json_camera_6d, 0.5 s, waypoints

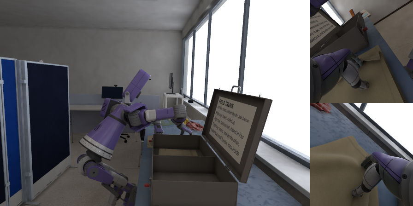R 264 319 1729, -3 99 13, 98 1 20, 81, tips 15 -1 124, 21 95 125, 4 94 125, -13 95 121. L 22 316 1685, -1 100 6, -28 -6 96, 54, tips 15 -11 125, 21 -80 125, 4 -81 125, -13 -80 122. Base. Camera 543, 3 -99 -12
{"right": {"position": [0.264, 0.319, 1.729], "rotation": [-0.196, -0.130, 0.972, 0.980, 0.006, 0.198], "gripper": 0.081, "thumb": [0.015, -0.001, 0.124], "index": [0.021, 0.095, 0.125], "middle": [0.004, 0.094, 0.125], "ring": [-0.013, 0.095, 0.121]}, "left": {"position": [0.022, 0.316, 1.685], "rotation": [-0.961, 0.011, -0.276, -0.277, -0.056, 0.959], "gripper": 0.054, "thumb": [0.015, -0.011, 0.125], "index": [0.021, -0.080, 0.125], "middle": [0.004, -0.081, 0.125], "ring": [-0.013, -0.080, 0.122]}, "base": [0.000, 0.000, 0.000]}

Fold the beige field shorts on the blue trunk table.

{"right": {"position": [0.264, 0.320, 1.729], "rotation": [-0.196, -0.131, 0.972, 0.980, 0.008, 0.198], "gripper": 0.081, "thumb": [0.015, 0.000, 0.124], "index": [0.022, 0.095, 0.126], "middle": [0.004, 0.095, 0.125], "ring": [-0.013, 0.094, 0.121]}, "left": {"position": [0.025, 0.318, 1.679], "rotation": [-0.961, 0.010, -0.277, -0.277, -0.058, 0.959], "gripper": 0.073, "thumb": [0.015, 0.001, 0.123], "index": [0.021, -0.088, 0.125], "middle": [0.004, -0.088, 0.125], "ring": [-0.013, -0.088, 0.122]}, "base": [0.000, 0.000, 0.000]}
